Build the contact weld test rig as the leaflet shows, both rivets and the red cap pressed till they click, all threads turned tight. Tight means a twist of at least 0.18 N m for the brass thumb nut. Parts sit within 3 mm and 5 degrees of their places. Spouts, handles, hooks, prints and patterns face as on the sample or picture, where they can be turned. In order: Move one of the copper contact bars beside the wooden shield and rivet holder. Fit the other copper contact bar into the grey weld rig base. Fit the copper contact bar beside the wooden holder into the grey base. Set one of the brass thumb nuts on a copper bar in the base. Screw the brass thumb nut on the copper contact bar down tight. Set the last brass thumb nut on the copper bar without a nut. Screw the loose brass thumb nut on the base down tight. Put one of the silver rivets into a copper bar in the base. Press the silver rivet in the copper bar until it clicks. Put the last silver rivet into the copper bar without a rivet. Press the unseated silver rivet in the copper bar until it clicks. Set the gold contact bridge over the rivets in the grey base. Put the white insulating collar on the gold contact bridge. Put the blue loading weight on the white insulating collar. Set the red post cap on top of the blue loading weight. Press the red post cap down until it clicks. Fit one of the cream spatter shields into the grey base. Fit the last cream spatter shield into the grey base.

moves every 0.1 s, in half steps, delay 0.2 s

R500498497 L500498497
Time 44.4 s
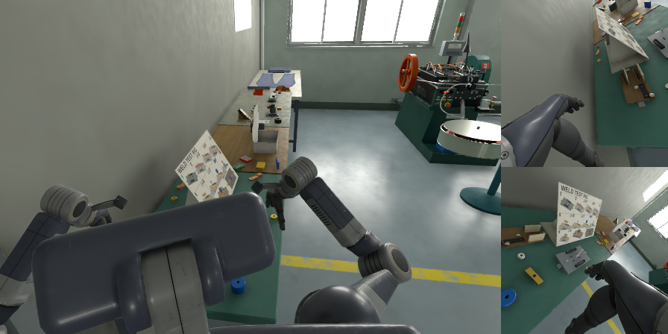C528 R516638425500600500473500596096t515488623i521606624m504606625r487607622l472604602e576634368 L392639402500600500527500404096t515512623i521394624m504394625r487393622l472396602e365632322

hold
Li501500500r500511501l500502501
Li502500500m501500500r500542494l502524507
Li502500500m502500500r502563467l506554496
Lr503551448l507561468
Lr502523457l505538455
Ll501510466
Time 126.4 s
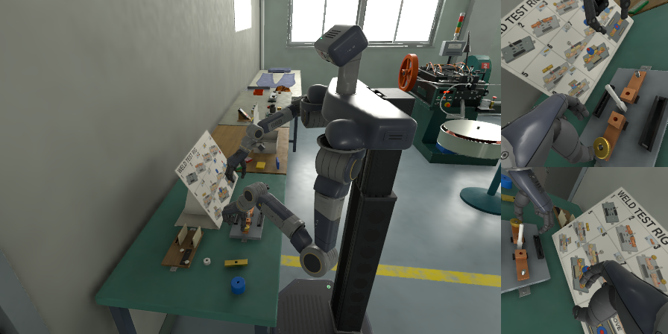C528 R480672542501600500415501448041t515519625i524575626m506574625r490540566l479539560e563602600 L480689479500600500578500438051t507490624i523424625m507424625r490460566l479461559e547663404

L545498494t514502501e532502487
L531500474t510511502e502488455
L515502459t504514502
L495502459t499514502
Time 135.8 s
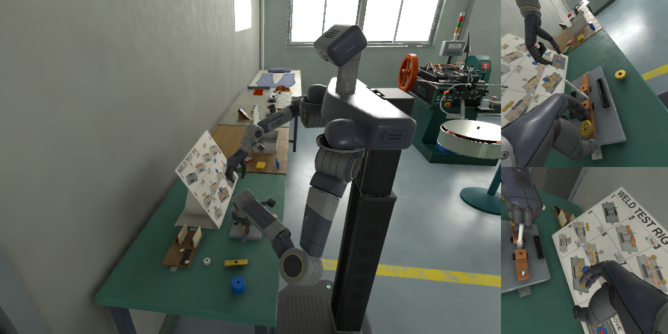C528 R480672542501600500415501448041t515519625i524575626m506574625r490540566l479539560e563602600 L491691474501600499523499403041t515481624i524426625m506426625r490460566l479461559e533649382

L499496499500432500500t500495500i500505500m500505500
L499498499500468500500i500505500m500505500
Lt500496500i500505500m500505500
Lt500496500i500505500m500505500
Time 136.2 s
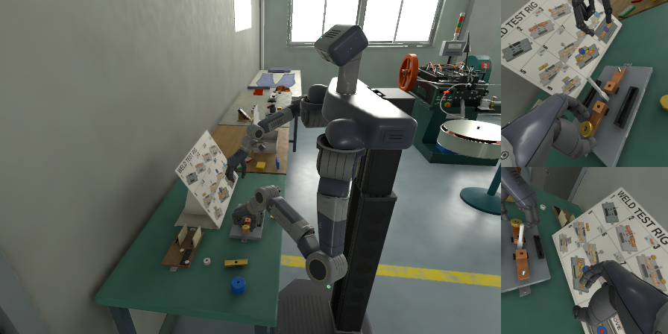C528 R480672542501600500415500448041t515519625i524575626m506574625r490540566l479539560e563602600 L491690474500600501579500439034t515478624i524429625m506429625r490460566l479461559e551659393

L503500497499500501500t500496500i500505500m500505500
Lt500495500i500505500m500505500
L504500499500504500500t500501500i500505500m500501500
L504500499500514500500t501492498i499504499m500505498
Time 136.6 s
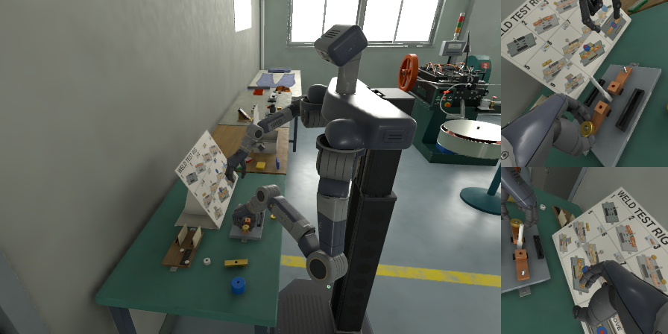C528 R480672542501600500415501448041t515519625i524575626m506574625r490540566l479539560e563602600 L490690474500600500582500443025t515474625i524435625m506434626r490460566l479461559e551660394

L504502499499548499500t502476492i498510496m499512494r500499498l500499498
L504504496499584499500t504463484i497517493m499519491r500500497
L504502499501600499500t503461481i497520491m499520490r500500497l501500497
L506500500501604499500t500463482i497522491r500500497l501500498e389434453
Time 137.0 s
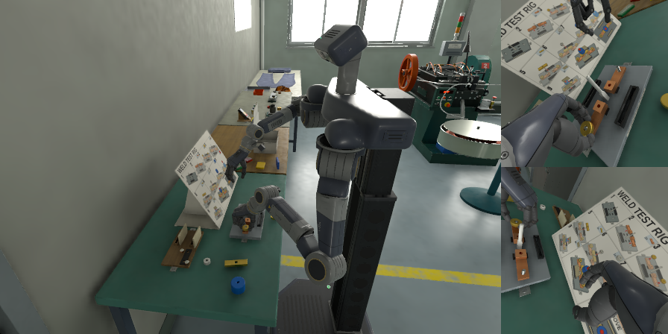C528 R480672542501600500415500448041t515519625i524575626m506574625r490540566l479539560e563602600 L490690474500600499572500430021t516472624i523437625m506436625r490460565l479461559e548658391

L504498499501608499500t496464483r500500497l501499498
L506498500501608499500t493470487i498519493m500514494l500500498
L508496500501574499500t495489497i500509498m501504499r500500501l500501500
Lt493504501i501500500m501495501l500501501
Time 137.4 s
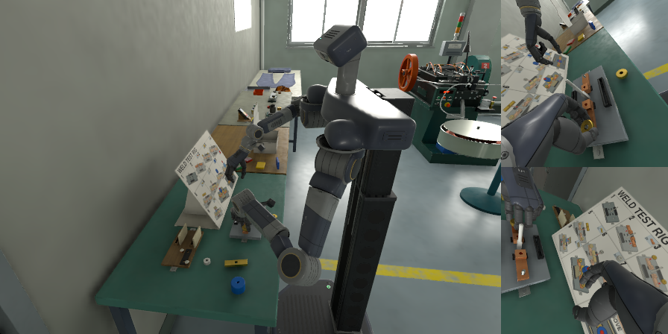C528 R480672542501600500415501448041t515519625i524575626m506574625r490540566l479539560e563602600 L490690474500600499504499400013t529467622i522436625m505441623r490460561l479460556e525645380

L513496498501504499500t494507502i501498500m501492502
L514496497501494499500t493507501i501497499m500491501
L513496498499486499500t493507501i501497499m500491501
L513496501499478499500t489511502i501493500m501484502r500500502l500500502
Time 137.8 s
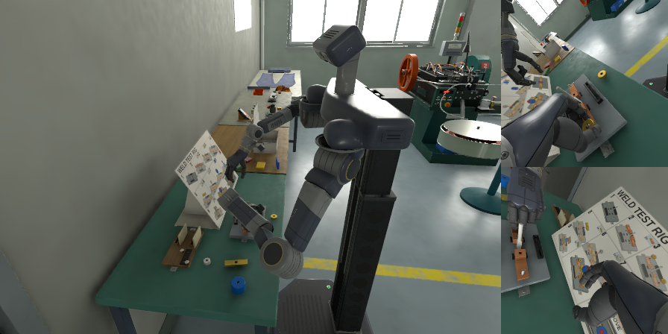C528 R480672542501600500415501448041t515519625i524575626m506574625r490540566l479539560e564602600 L489690474499600500474500403014t535467622i521434626m505442623r490460562l479461556e517640382

L514498503499450499500t489509501i502493500m501483502
L507500498500416500500t490506501i501496500m502489501r500500502
L504500499501402501500t494502500i501499500m501498500r500500502l500500502
L500498500501400501500e605568541
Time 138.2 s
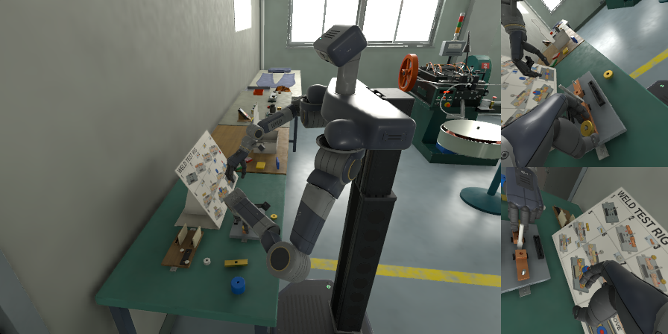C528 R480672542501600500415500448041t515519625i524575626m506574625r490540566l479539560e564602600 L491690474500600499497499400037t522478624i523426625m505427625r490460564l479461557e523643380

L500498500500398500500t498500500m500502500
L500498500500396500500t498499500i500501500
L499498499499422501500t499496500i500504500m500504500
L499498499499460501500i500504500m500505500
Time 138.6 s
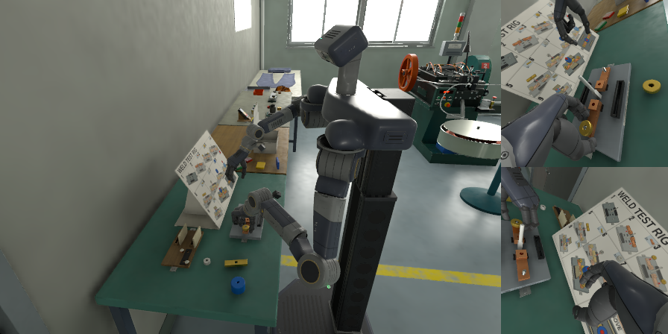C528 R480672542501600500415501448041t515519625i524575626m506574625r490540566l479539560e563602600 L491690474501600500566500425040t516480624i524425625m506425625r490460566l478461559e545657388

L500500497499484501500t500497500i500504500
Lt500497500i500504500m500505500
Li500504500m500504500
L504500499t500497500i500504500m500505500
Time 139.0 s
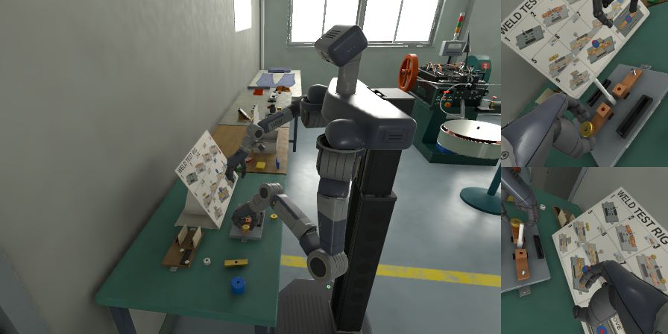C528 R480672542501600500415500448041t515519625i524575626m506574625r490540566l479539560e563602600 L490690474500600500590501455032t515477624i524429625m506429625r490460566l478461559e552661397

L504500499500504500500t500497500i500504500m500505500
L503500497500508500500t500497500i500504500m500505500
L503502497499538499500t500500501i500504500m500499500
L504502499499578499500t500499500i500501500m500502499
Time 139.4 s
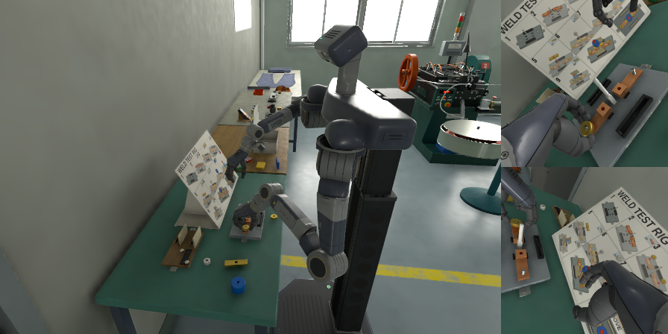C528 R480672542501600500415500448041t515519625i524575626m506574625r490540566l479539560e563602600 L491690474499600500589501455025t515474624i524434625m506434625r490460566l478461559e552661396

L504502499500600497500t501482495i499508497m500510496r500500498l501500499e426452430
L504500499501604499500t503468487i498515494m500516493r500500497l501500497
L506500500501606499500t503462482i497521492m499519491e389430453
L507498501501608499500t499463482r500500497l501500497
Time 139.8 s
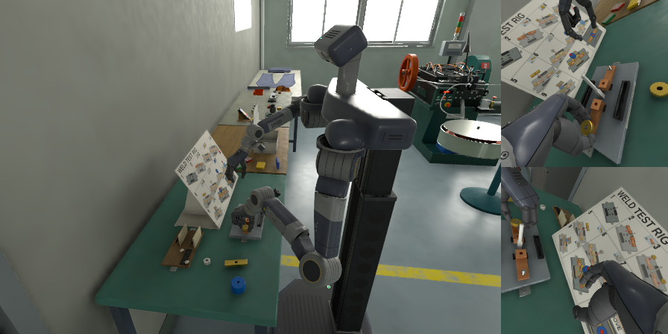C528 R480672542501600500415500448041t515519625i524575626m506574625r490540566l479539560e563602600 L490690474500600499558499418022t517472624i524435625m506436625r490460565l479461559e542655386

L509496503503582497500t496464483i496523491r500500497
L511496503503540497500t492465483m501514494l500500498
L513496501t488465483m502511495r500500497l500500498
hold
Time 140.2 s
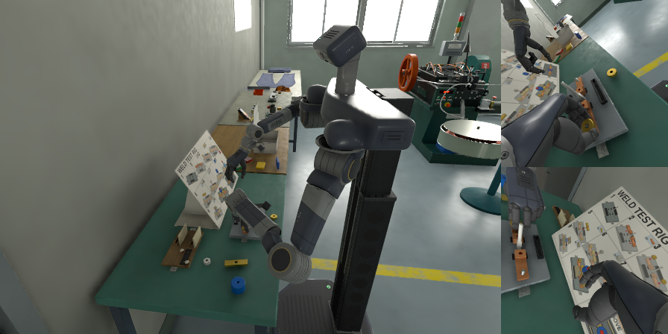C528 R480672542501600500415501448041t515519625i524575626m506574625r490540566l479539560e563602600 L489691474500600499490499400015t528468623i523435625m504443623r490460561l479461556e521642380

Lt488466484m501511494l500500498
R506498494500496503500 Lt495483495i500511497m500505498l500500499
R513498487500494503500 Lt500499500i500499500m499500500r500500501l500500501
R527500476500488500500 Lt499501500i500498500m499498500
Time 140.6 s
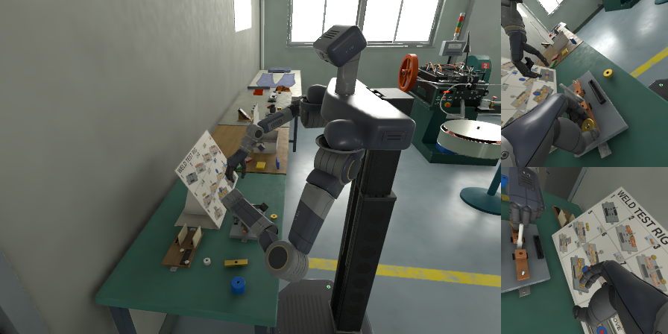C528 R480672542501600500415501448041t515519625i524575626m506574625r490540566l479539560e564602600 L489690474500600500487500401015t528469623i522435625m505443624r491460559l479461553e520641381

R538502464500480500500 L514496500t498502500i500497500m500497500
R547504451500472500500 L511494500t498503500i500497500m500496500
R556506443500468500500 L511492500t495505500i500496500m501491500r500500502l500500502
R560508438500466500500 L511484503t496502500i501500500m501494500
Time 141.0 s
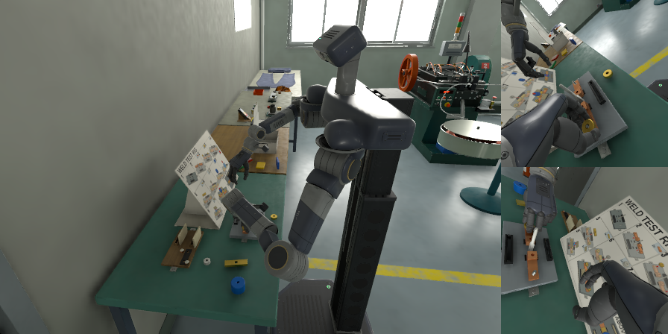C528 R485673537500600500420500440041t515519625i524575626m506574625r490540566l479539560e565602600 L489690474500600500486500401019t529470623i522432625m504441624r491460560l479461554e520641381

R560510438500466500500 L510476501i500504500m501495500
R559514437500464500500 L493468490499496501500t497499501i501504500m501500501r500500501
R559516437500464500500e467506496 L474462478500488500500t494499501m501500501r500500502l500500502
R557516438500466500500 L453468462500480500500t493500501i501500500m501500501r499500503
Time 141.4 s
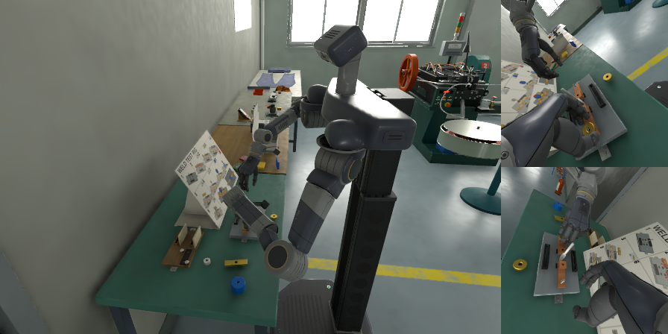C528 R497674525500600500437500422041t515519625i524575626m506574625r490540566l479539560e564603600 L491687474500600500485500401026t525474623i522431625m505434624r491460562l478461556e519640381

R559516437500466500500 L436480448500472500500t494500500i501500500r499499503
R560520438500466497500 L423490439500466500500t496500500m501499500r500500502l501500502
R557524441500466497500 L420496436500466500500e512490481
R550528448500470500500 L421500437500466500500r500500501e507488484
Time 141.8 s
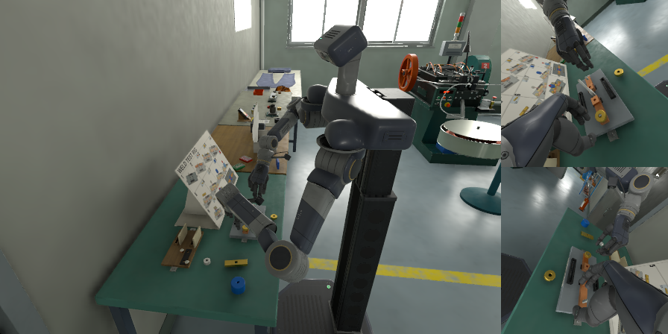C528 R509678511499600500460500408041t515519625i524575626m506574625r490540566l479539560e557606599 L481681467500600500499500400025t518473624i523433625m506434625r490460564l478461558e520638377

R539532460500478500500 L421502437500466500500t499500500e503492489
R527530473500486500500 L421502437500466503500e500494492
R514526486500492500500 L421502437499466501500e496492496
R507520496 L423502439499466501500e490490499
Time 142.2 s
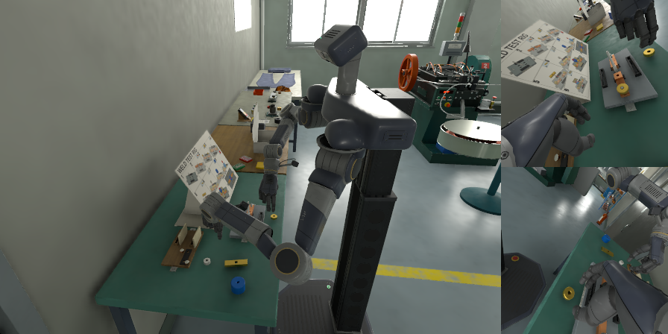C528 R520685500500600500482500402041t515519625i524575626m506574625r490540566l479539560e549613596 L463681453501600500525500403025t516473624i524433625m506433625r490460566l479461559e522636374

R503512500 L426506442500468500500e487490502
L436512451500472500500e487494504
L450518462499478501500
L469522475500486503500
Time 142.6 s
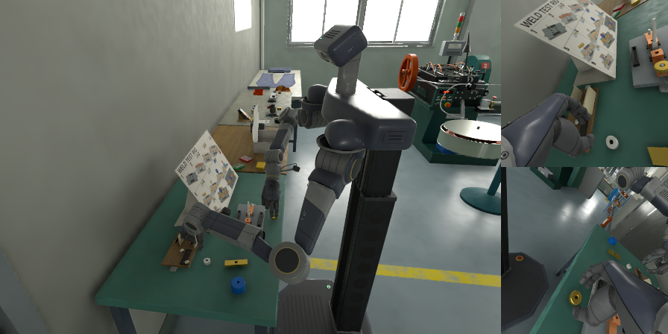C528 R522689498500600500485500401041t515519625i524575626m506574625r490540566l479539560e547616594 L446682439501600500549500413025t515473624i524433625m506433625r490460566l479461559e520634373

L487524487500492503500
R503500500 L497520494
L501510499
L501504501
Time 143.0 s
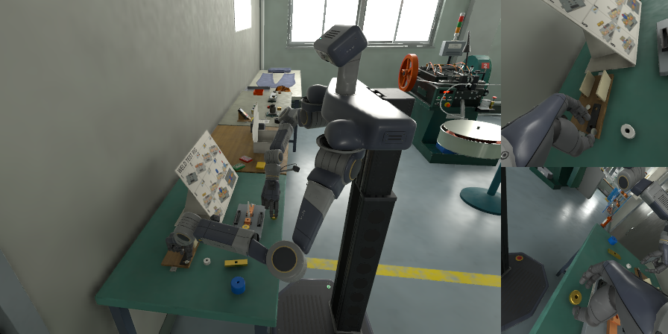C528 R522689498500600500485500401041t515519625i524575626m506574625r490540566l479539560e548616594 L437686433500600500559500420025t515473624i524433625m506433625r490460566l479461559e519635375

hold
hold
hold
hold
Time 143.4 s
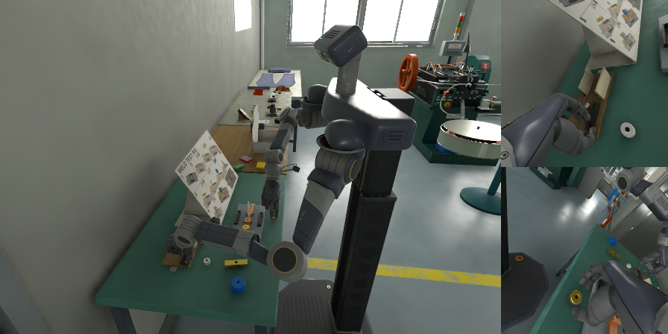C528 R522689498500600500485500401041t515519625i524575626m506574625r490540566l479539560e548616594 L437688433500600500559500420025t515473624i524433625m506433625r490460566l479461559e519636375

L503498500
R501500501
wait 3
R501506499
R501512499499500501500
R501524499
R500532500t500505500i500495500m500496500
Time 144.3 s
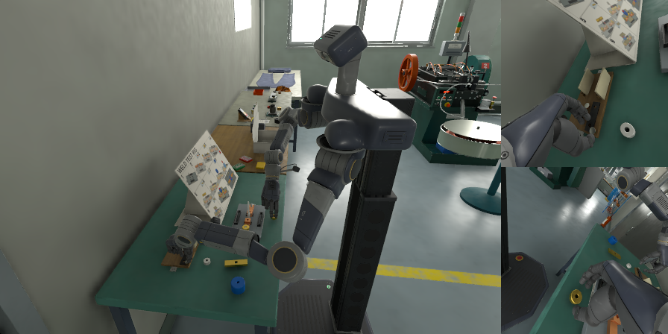C528 R522690499500600500485500401041t515519625i524575626m506574625r490540566l479539560e548616594 L437688433500600500559500420025t515473624i524433625m506433625r490460566l479461559e520636375

R503524500t500506500i500494500m500495500
R503512500t500506500i500494500m500495500
R503504500t500505500i500494500m500495500
Rt500505500i500494500m500495500
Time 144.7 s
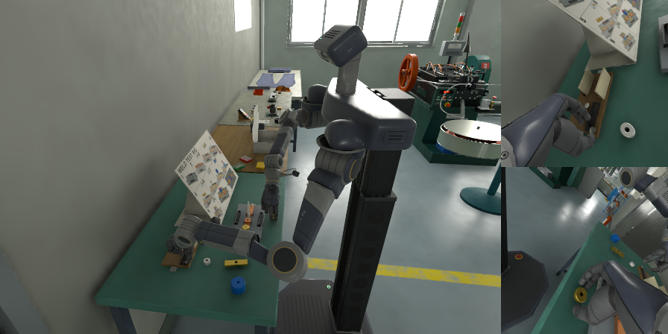C528 R521696499500600500485500401034t515522625i524571626m506571625r490540566l479539560e548619593 L437688433500600500559500420025t515473624i524433625m506433625r490460566l479461559e520636375

R500500500t500505500i500494500m500495500
Rt500503500i500494500m500495500
Rt500506498i499497499m500498499r500501499
Rt501515496i498495498m500496498r500500498l500500498
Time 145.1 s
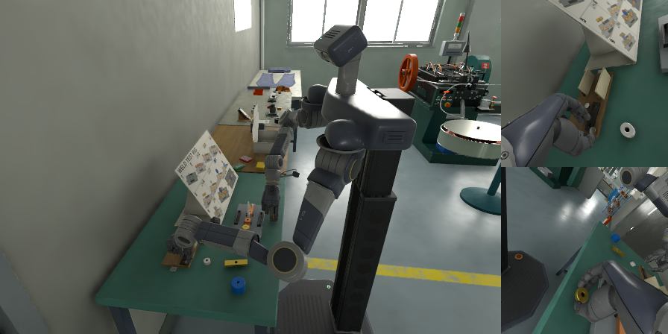C528 R521696498500600500485500401023t515527625i524565626m506566625r490540566l479539560e548619593 L437688433500600500559500420025t515473624i524433625m506433625r490460566l479461559e520636375

Rt502523492i498492496m499492496r500500497l501500497
R503500500i498490496m499491496r500500497
R503498500t502521493i498488496m500489496r500500497l501501497
R503492500r500500497
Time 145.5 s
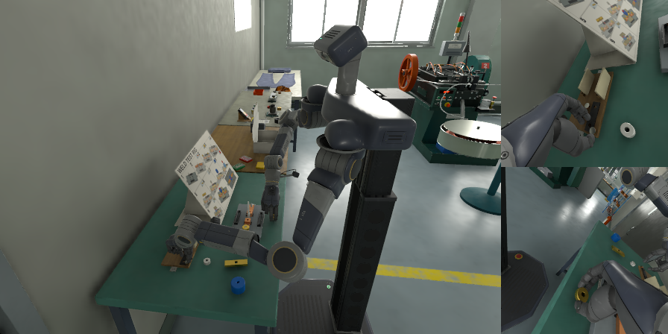C528 R521696499500600500485500401021t515529624i524564625m506565625r491540564l479539558e548619593 L437688433500600500559500420025t515473624i524433625m506433625r490460566l479461559e520636375

R501486499r500500497l500500498
R500474500r500500497l500500498
R497466503500504500500
R487464510500510500500r499501497l500501498
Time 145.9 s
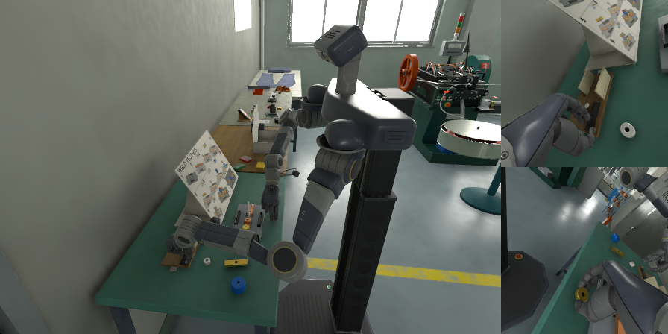C528 R521695499500600500485500401020t515530624i524564625m507565625r491540561l479540555e548618594 L437688433500600500559500420025t515473624i524433625m506433625r490460566l479461559e520636375

R478466514500516500500
R469472520500524500500
R464478523500528500500i499488497r500501499l500501499
R457480527500530500500
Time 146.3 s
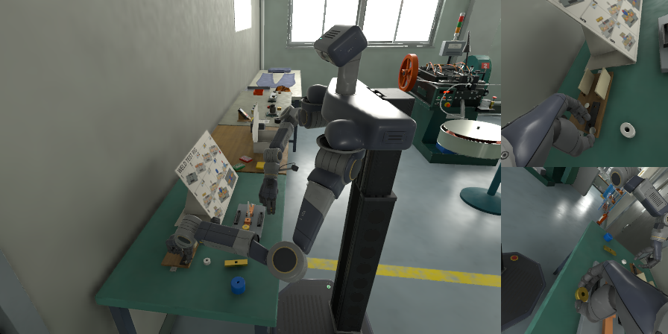C528 R518687500500600500478500402020t515530624i524564625m507565625r490540558l479540553e550615595 L437688433500600500559500420025t515473624i524433625m506433625r490460566l479461559e520636375

R454478530500534500500
R454480530500536500500r500502499l500501499
R454482527500534500500
R458486526501530501500
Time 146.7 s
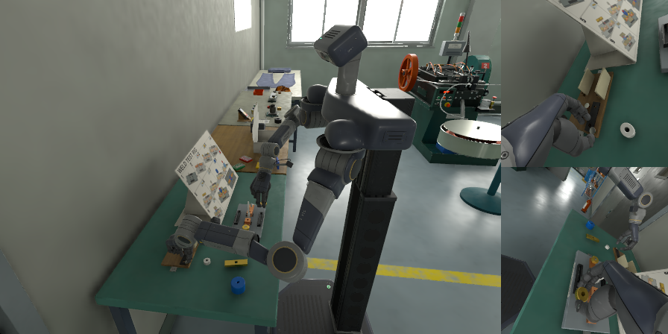C528 R509683506500600500456500410020t515530624i525564626m507565625r490541557l478541552e556615596 L437688433500600500559500420025t515473624i524433625m506433625r490460566l479461559e520636375

R465494524501526501500
R475504517500520500500
R482514513500514500500
R490518507
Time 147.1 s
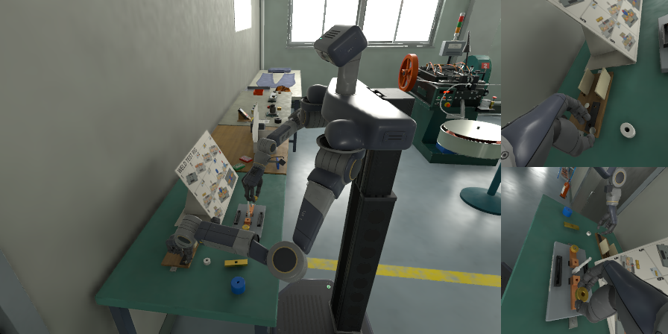C528 R499680512500600500436500423020t515530624i525564626m507565625r490543556l478542551e561619595 L437688433500600500559500420025t515473624i524433625m506433625r490460566l479461559e520636375

R499516501501502501500
R501512499
hold
R501502499
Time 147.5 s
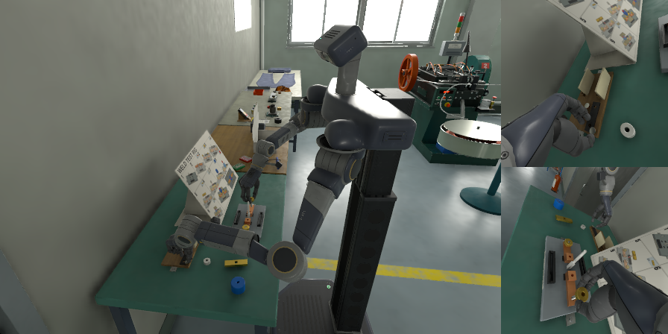C528 R496684514500600500431500427020t515530624i525564626m507565625r490543556l478542551e562622594 L437688433500600500559500420025t515473624i524433625m506433625r490460566l479461559e520636375

hold
hold
R503498500
hold
